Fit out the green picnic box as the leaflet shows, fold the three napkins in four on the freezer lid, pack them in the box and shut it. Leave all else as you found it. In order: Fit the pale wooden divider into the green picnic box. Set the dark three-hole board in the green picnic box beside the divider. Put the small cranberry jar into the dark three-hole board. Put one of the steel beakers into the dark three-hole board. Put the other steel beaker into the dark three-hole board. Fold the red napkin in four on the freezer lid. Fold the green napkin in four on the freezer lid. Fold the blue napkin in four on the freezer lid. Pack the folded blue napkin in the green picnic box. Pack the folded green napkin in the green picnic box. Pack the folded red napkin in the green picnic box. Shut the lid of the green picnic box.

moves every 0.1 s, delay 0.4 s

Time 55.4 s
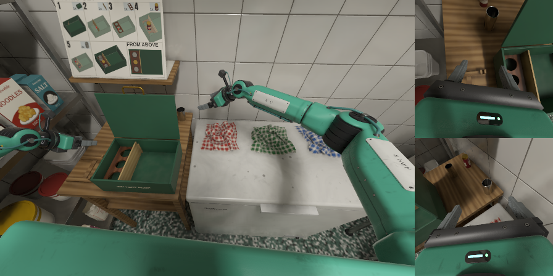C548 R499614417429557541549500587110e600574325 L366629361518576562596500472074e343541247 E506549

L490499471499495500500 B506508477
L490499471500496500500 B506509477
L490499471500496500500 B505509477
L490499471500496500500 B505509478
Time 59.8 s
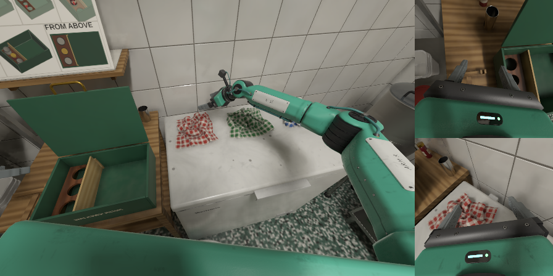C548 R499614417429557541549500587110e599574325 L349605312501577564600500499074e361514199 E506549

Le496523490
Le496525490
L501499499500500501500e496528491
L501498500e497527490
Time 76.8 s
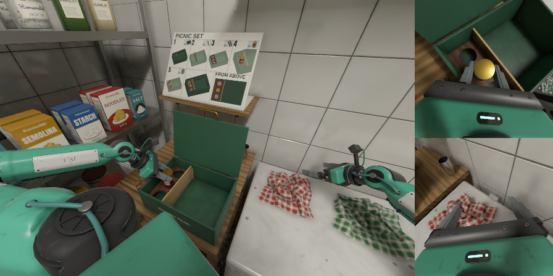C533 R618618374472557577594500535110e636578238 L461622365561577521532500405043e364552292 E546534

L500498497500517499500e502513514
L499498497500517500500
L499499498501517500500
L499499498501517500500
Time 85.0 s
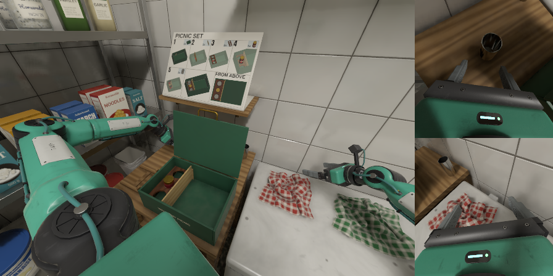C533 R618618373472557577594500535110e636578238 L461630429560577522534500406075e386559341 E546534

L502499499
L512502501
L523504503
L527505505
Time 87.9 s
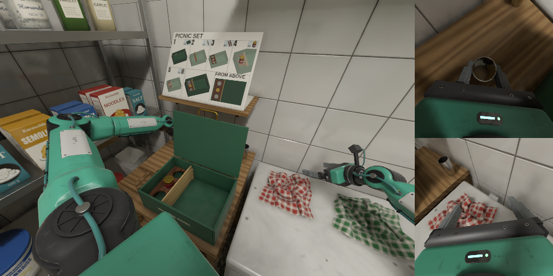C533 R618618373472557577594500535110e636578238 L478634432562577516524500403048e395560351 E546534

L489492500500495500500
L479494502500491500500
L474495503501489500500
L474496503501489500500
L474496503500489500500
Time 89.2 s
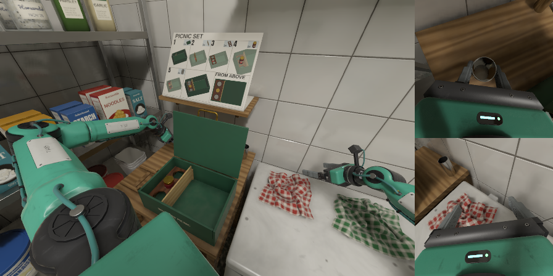C533 R618619373472557577594500535110e636578238 L457628431555576534553500415048e381560335 E546534

L481486480500492500500
L487485478500494500500e489496476
L494484475500496500500
L498484473500497500500
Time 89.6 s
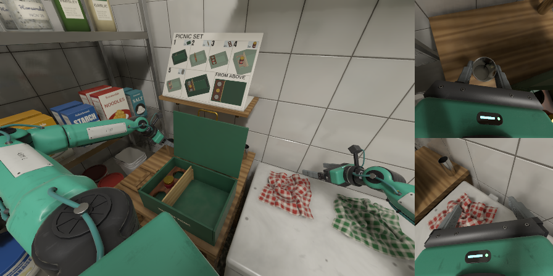C533 R618619373471557577594500535110e636578238 L448623423550577541564500423048e374557323 E546534

L498483473500498500500
L497483474500498500500
L497483474500497500500
L498484473500497499500e494495476
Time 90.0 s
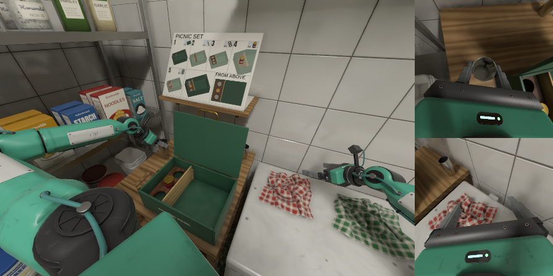C533 R618619373472557577594500535110e636578238 L442617413545577546571500429048e369554312 E546534

L499485474500497499500e496497479
L507489479500496500500e498495489
L516495483500494500500e502493502
L521498486500493500500e502494507
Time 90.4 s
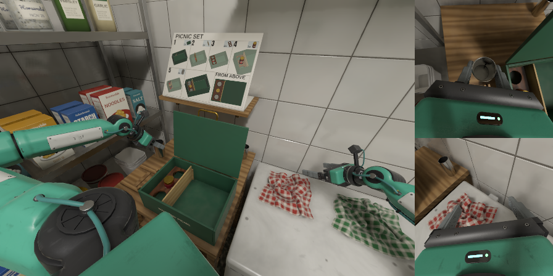C533 R618619374471557577594500535110e636578238 L441609402543577548574501432048e366550301 E546534

L522498486500492500500e502498510
L521498485500492500500e502501511
L520498484500493500500e503504513
L522501486500494500500
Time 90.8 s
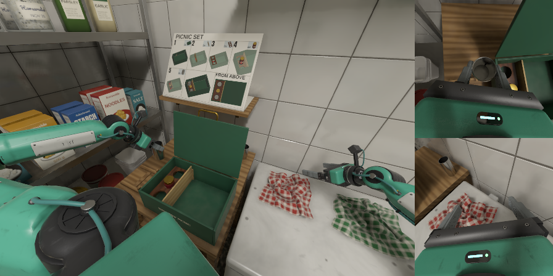C533 R618619374472557577594500535110e636578239 L445605393540576551578500438048e365548295 E546534

L524503488500494500500
L525504488500494500500
L523505489500495500500
L514512492500497500500
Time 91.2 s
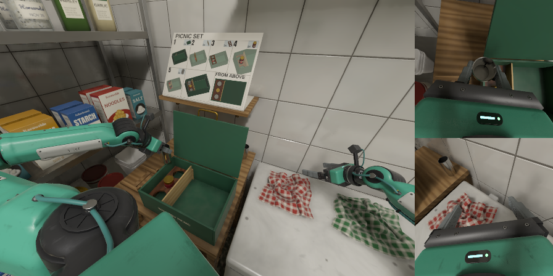C533 R618619374472557577594500535110e636578238 L454605387534577555585500447048e365548299 E546534

L504518496
L500520498
L499519498
L500512498
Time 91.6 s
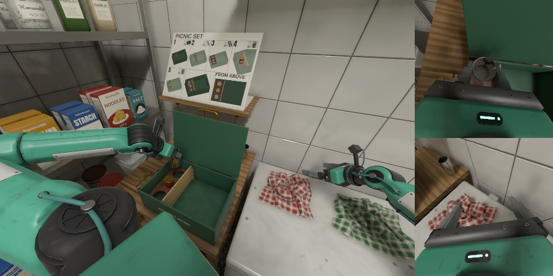C533 R618619374472557577594500535110e636578238 L465608383529577557589500455048e368551309 E546534

hold
hold
hold
L500504498500499499500
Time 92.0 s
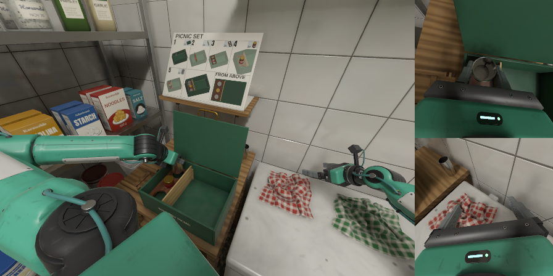C533 R618619374472557577594500535110e636578238 L466616382529577558590500455048e369552313 E546534

L500510498500498499500
L500509498500498500500
L500507498
L500506498e501504504
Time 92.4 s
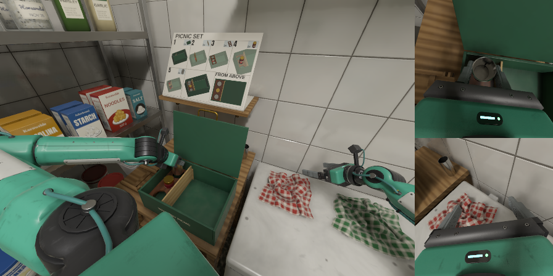C533 R618619374472557577594500535110e636578238 L466618382528577558589500455048e369552313 E546534

L500506498e500505503
L500505499
L500505499
L500503499
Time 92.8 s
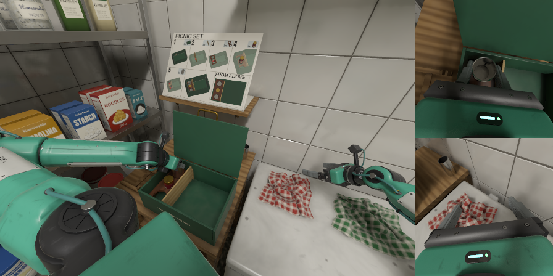C533 R618619374472557577594500535110e636578238 L466623382527577558591500458048e370553315 E546534

hold
hold
L499503498
L499508498
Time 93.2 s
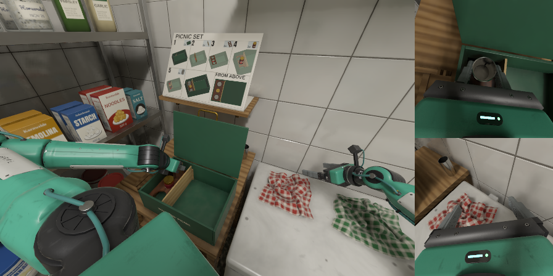C533 R618619374472557577594500535110e636578238 L466626382528577558591500458048e370554316 E546534

L500510499
L500509499
L500509498
L500509498
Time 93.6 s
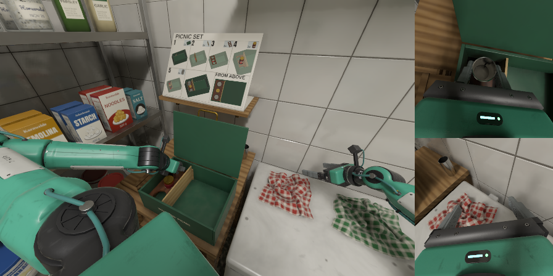C533 R618619374472557577594500535110e636578238 L466627382527577558591500458048e370554316 E546534

hold
L500501498
hold
L500501498500500500500
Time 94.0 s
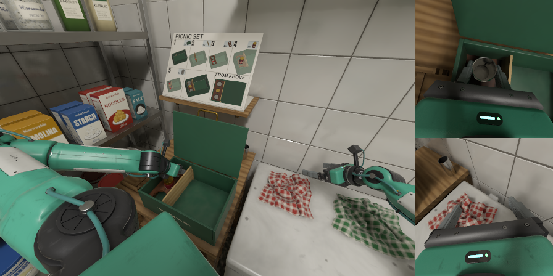C533 R618619374472557577594500535110e636578238 L466632382528577558591500458048e371555318 E546534

hold
hold
L500500499499500500510
L500499499499500500508
L500497499
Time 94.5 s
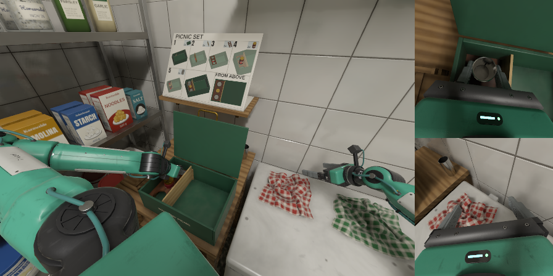C533 R618619374472557577594500535110e636578239 L466633382527576559590500457048e371555319 E546534

L499494498
L499484498
L500473499
L500468499
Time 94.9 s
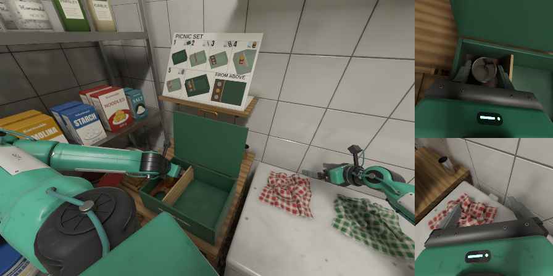C533 R618619374472557577594500535110e635578238 L466633382528577558590500457056e372555319 E546534

L498468498500501500500
L490467498498506501500
L480466497496512503500e490483468
L475465497496515503500e491482465
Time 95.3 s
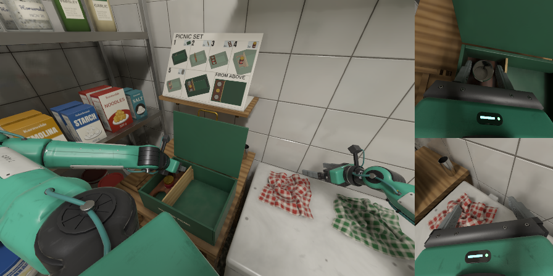C533 R618619374472557577594500535110e636578238 L466624382527577558590500457056e370554316 E546534

L474467497496515503500e495481470
L472476499496515504500e496487476
L469485500496515505500e497495481
L467489501496515505500e497500485
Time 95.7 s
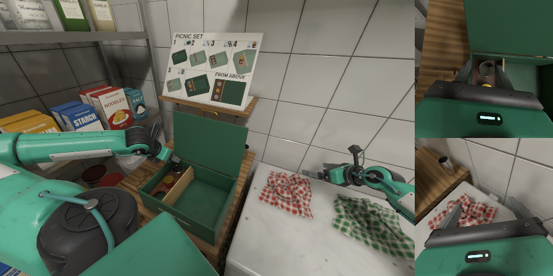C533 R618619374471557577594500535110e636578238 L460610381532580551585501447056e367548306 E546534

L466489501496515505500e498503490
L466489500496515506500e499503495
L466489500496515506500
L466489500496515506500
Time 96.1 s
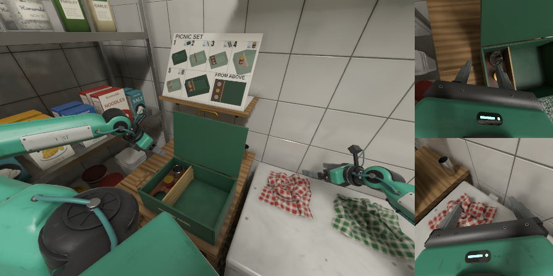C533 R618619374471557577594500535110e635578239 L447600381536585538571502429056e365543293 E546534

L465489501497515506500
L465489501497515506500
L468489500496514505500
L480493499497509503500
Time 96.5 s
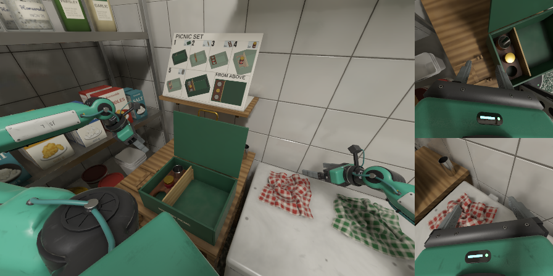C533 R618619374472557577594500535110e636578239 L432595381537590524552501415056e364544289 E546534

hold
L500499499501500501500
hold
hold
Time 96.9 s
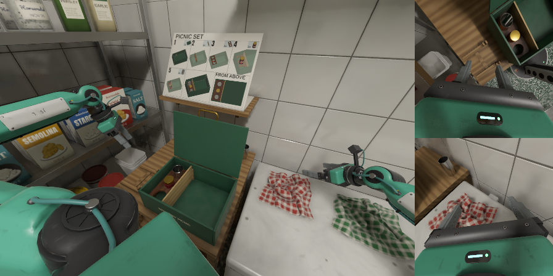C533 R618619374472557577594500535110e636578238 L417591382533594511533500406056e364543289 E546534

hold
hold
L500499499
hold
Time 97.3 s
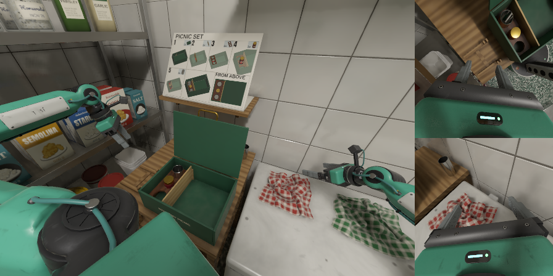C533 R618619374472557577594500535110e636578238 L417591382533594511532500405056e365543290 E546534

L500499499
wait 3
R501498498 L501499499
R502499497 L502499500 B500500501
R503499496500501500500 L503498501500501500500 B500500503
R504499496 L504498501 B499499504
R505498495500501500500 L505499501500501500500e501503508 B499499505
R506499494 L507499502e501504510 B499499506
R507499494500501500500 L508499503500501500500 B499499507
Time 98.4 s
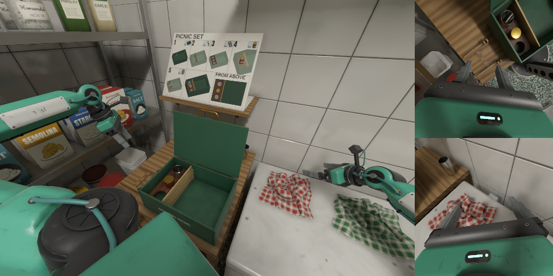C533 R618619373472557577594500535110e636578238 L417591382533594511532500405056e365543290 E546534

R508499493500502500500 L509499504500502500500 B499499508
R509499491501502500500 L510499504500502500500 B499499509
R511499490501502500500 L512499505500502500500 B499499510
R511499490500502500500 L513499506501502500500 B499499511
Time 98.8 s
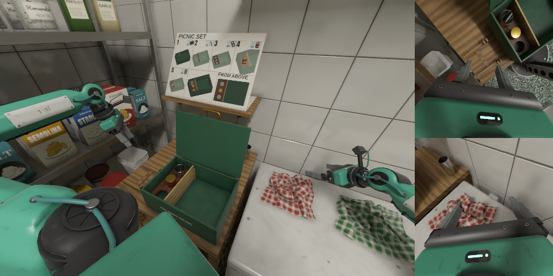C533 R621619372473557577594500533110e637578237 L419591384533594511531500405056e365544293 E546534

R512498490500503500500 L514499506501502500500 B499499512
R513499489500503500500 L515498506500503500500 B499498513
R514499488500503500500 L516498507500503500500 B498498514
R515499486500503500500 L518499507500503500500 B498498515
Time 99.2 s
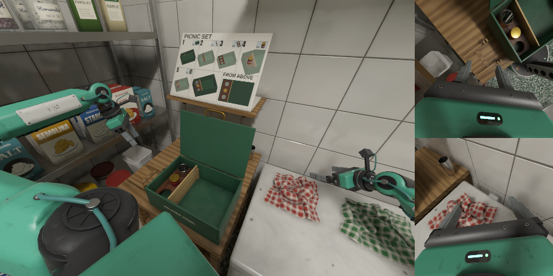C533 R625619369475557579595500530110e639578233 L424591387533594509528500404056e366544298 E546534

R515499485500503500500 L519499507500503500500 B498498516
R516499485500503500500 L520499508500503500500 B498498516
R515499485500503500500 L521499508501503500500 B498498517
R517499484500503500500 L522498508501504500500e508508522 B498498518
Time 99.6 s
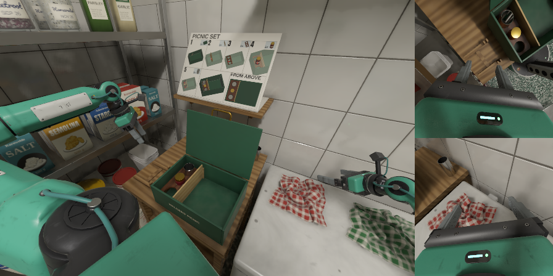C533 R631619364479557579597500526110e641577228 L431591390533594508524500403056e367544305 E546534

R517499482500504500500 L522498507500504500500 B498498519
R517499481500504500500 L523499508500504500500 B498498519
R518498481500504500500 L525499508500504500500 B498497520
R519499480500504500500 L526498507500504500500 B497497521
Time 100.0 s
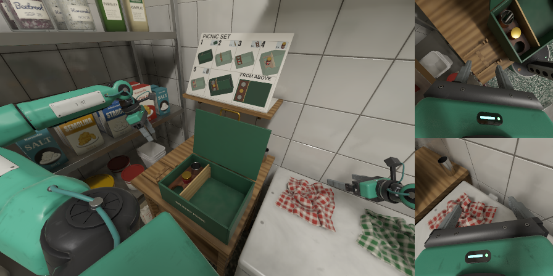C533 R637619359482557580598500522110e644576223 L438591394533594506520500402056e370545313 E546534

R519499479500504500500 L527499507501504500500 B497497521
R518499478500504500500 L527499507501504499500 B497497522
R518499478500504500500 L528498507500504499500 B498497522
R519500477500505500500 L528499507500505500500 B498498523
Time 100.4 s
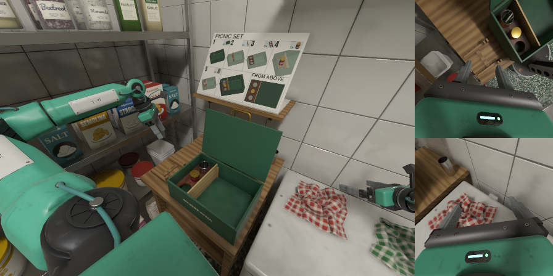C533 R646619351487557581599500515110e646575214 L450591399534594504513500401056e375548324 E546534

R519500477500505500500 L529499507500505500500 B497498523
R518499476500505500500 L530499506500505500500 B497497523
R517498474500505500500 L530498505501505500500 B497497524
R518499474500504500500e502495481 L531498504501504500500 B497497524
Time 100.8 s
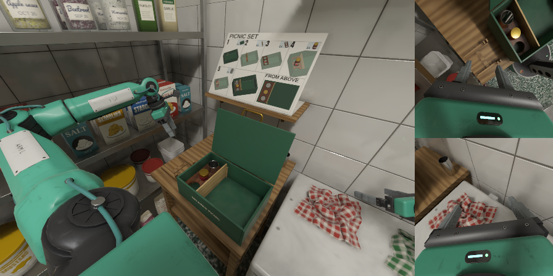C533 R653619343492557582600500510110e648574207 L461591403534594503507500400056e380551334 E546534

R518499474500504500500 L532499504500504500500 B497497524
R517498474501505500500 L532499504500505500500 B497497524
R517499473501505500500 L532498503501505500500 B497497525
R516499472500505500500 L531498503501505500500 B497497525
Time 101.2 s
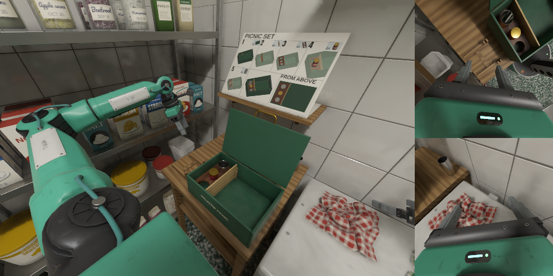C533 R662619333498557582600500502110e650572197 L474591407534594499499500400056e388555344 E546534

R516499472500505500500 L532498502500505500500 B497497524
R515499473500505500500 L532499501500505500500e529506519 B497497524
R515499473500505500500 L532499501501505500500 B497497524
R514499472500505500500 L532498501501505499500 B498496524
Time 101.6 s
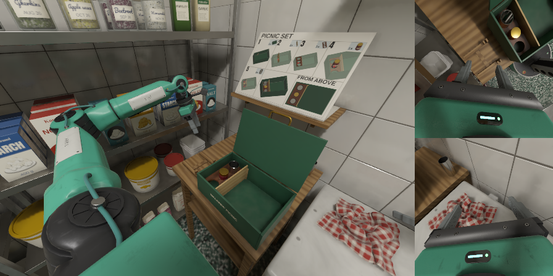C533 R671618321505557582600500494110e650570185 L490591410534594497491500400056e400560355 E546534

R513499471500504500500 L531499499500504499500 B498497524
R513499472500504500500 L531498499500504500500 B497497524
R511499473500505500500 L531498499500505500500 B497497524
R510499472500505500500e496494482 L530499498500505500500 B497497523
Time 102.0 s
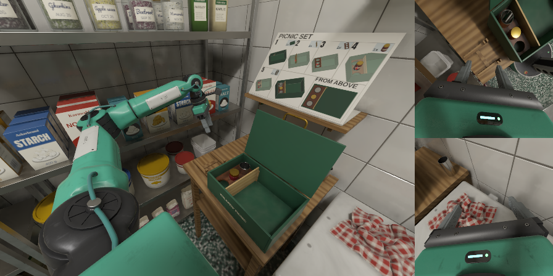C533 R678619309511557581599500486110e649569175 L504591411533594494483500401056e412563364 E546534

R510500472500505500500 L529499497501504500500 B497497523
R510499473500504500500 L529499497501504500500 B497497522
R509499473500504500500 L528498497500504500500 B498497522
R508499474500504500500 L528499496500504500500 B498498521
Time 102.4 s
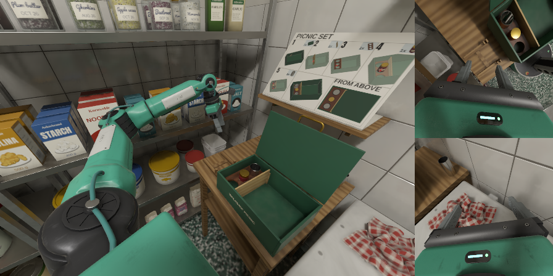C533 R684618297517557580598500479110e647568165 L518591412533594492476500403056e424566370 E546534

R508499475500504500500 L527499496500504500500 B498498521
R507499476500504500500 L525499496500504499500 B497497520
R506499476500504500500 L524499496501504499500 B497497520
R506499476500504500500 L524499495501504500500 B498498519
